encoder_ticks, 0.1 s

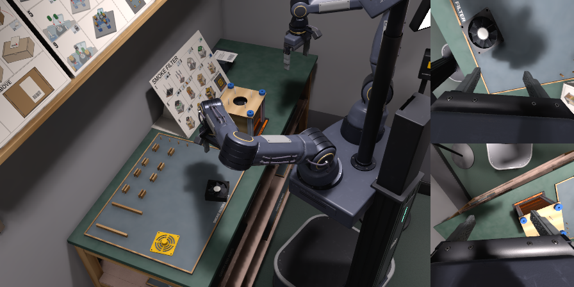R joints -23 10 10 99 -19 83 37, 362 -105 328, 0 0 -100, 0 100 0, 110. L joints 71 41 76 112 -64 74 -58, 392 332 127, 1 0 -100, 100 2 1, 85. Torso joints 579. Base. Camera -480 1140 1345, 53 -49 -70, -72 -69 -7
1786,2163,2163,3175,1837,2990,2474,110,2857,2516,2916,3325,1318,2885,1394,85,579,0,0,2048

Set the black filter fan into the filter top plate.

1786,2163,2163,3175,1836,2990,2474,110,2913,2504,2917,3346,1315,2858,1464,87,579,0,0,2048
